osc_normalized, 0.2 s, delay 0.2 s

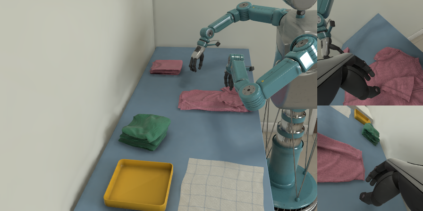R 555 -196 131, 0 0 -100, 59 81 0, 30, tips 15 24 124, 21 69 125, 4 69 125. L 360 13 130, 0 1 -100, -29 96 1, 27, tips 15 -26 125, 21 -67 125, 4 -68 125. Base. Camera 429 1620 966, 17 -84 -52, -98 -18 -4

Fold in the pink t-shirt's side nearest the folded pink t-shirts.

[0.000, 0.000, 0.000, 0.000, 0.000, 0.000, 0.38, 0.000, 0.000, 0.000, 0.000, 0.000, 0.000, 0.000, 0.000, 0.000, -0.034, -0.177, -0.028, 0.000, 0.000, 0.000, 0.45, 0.000, 0.000, 0.000, 0.000, 0.000, 0.000, 0.000, 0.000, 0.000, 0.000, 0.000, 0.000]
